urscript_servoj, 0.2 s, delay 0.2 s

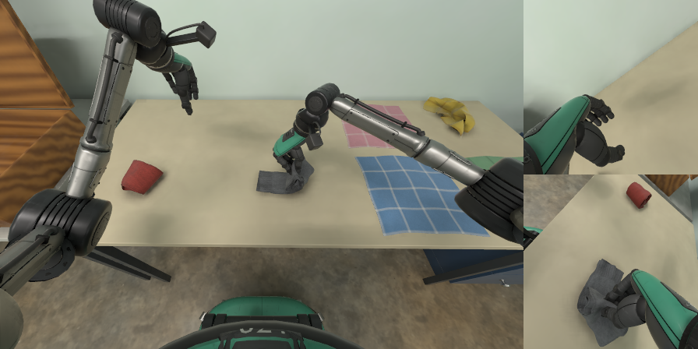R joints 68 34 -67 91 75 -81 -29, 495 -92 842, -7 -33 -94, 17 92 -34, 2, tips 15 35 125, 21 52 126, 1 52 125, -13 47 121, -27 49 109. L joints 53 21 -22 102 21 -103 27, 585 182 1005, 0 1 -100, -100 -6 0, 51, tips 15 -14 124, 21 -79 125, 4 -80 125, -12 -80 121, -27 -82 109. Torso joints 240. Base. Head 0 45. Camera 136 0 1284, 61 0 -79, 0 -100 0
servoj([1.1888, 0.5974, -1.1695, 1.5859, 1.3072, -1.4055, -0.5013]) # right
rq_move(249) # right
set_thumb([0.015, 0.035, 0.125]) # right
set_index([0.021, 0.052, 0.126]) # right
set_middle([0.001, 0.052, 0.125]) # right
set_ring([-0.013, 0.047, 0.121]) # right
set_little([-0.027, 0.049, 0.109]) # right
servoj([0.9337, 0.3699, -0.3783, 1.7851, 0.3729, -1.8043, 0.4744]) # left
rq_move(120) # left
set_thumb([0.015, -0.014, 0.124]) # left
set_index([0.021, -0.079, 0.125]) # left
set_middle([0.004, -0.080, 0.125]) # left
set_ring([-0.012, -0.080, 0.121]) # left
set_little([-0.027, -0.082, 0.109]) # left
set_torso([0.240])
set_base([0.000, 0.000, 0.0000])
set_head([0.0013, 0.7862])

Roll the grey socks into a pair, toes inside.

servoj([1.2823, 0.4873, -1.2595, 1.5062, 1.2325, -1.5896, -0.4288]) # right
rq_move(255) # right
set_thumb([0.022, 0.082, 0.097]) # right
set_index([0.018, 0.024, 0.111]) # right
set_middle([0.005, 0.038, 0.118]) # right
set_ring([-0.013, 0.048, 0.122]) # right
set_little([-0.027, 0.050, 0.109]) # right
set_index([0.021, -0.080, 0.125]) # left
set_middle([0.004, -0.081, 0.125]) # left
set_base([0.000, 0.000, 0.0001])
